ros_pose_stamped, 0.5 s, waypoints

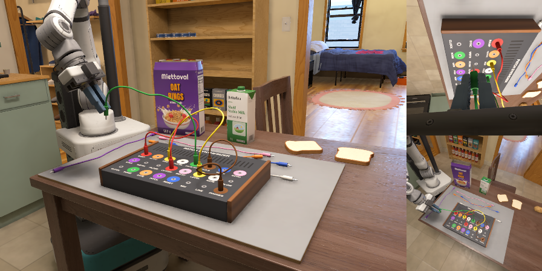R 558 -167 213, 44 29 -85, -46 88 6, 10. Base. Camera 1381 -498 392, -74 61 -30, 64 77 -3
pose: {position: {x: 0.5579, y: -0.1670, z: 0.2131}, orientation: {x: -0.221, y: 0.936, z: 0.095, w: 0.255}}
gripper: {position: 0.0105}
base: {forward: 0.0000, left: 0.0000, turn_left: 0.000}

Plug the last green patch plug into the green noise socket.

pose: {position: {x: 0.6327, y: -0.1692, z: 0.1327}, orientation: {x: -0.252, y: 0.900, z: 0.096, w: 0.342}}
gripper: {position: 0.0003}
base: {forward: -0.0002, left: 0.0000, turn_left: 0.000}
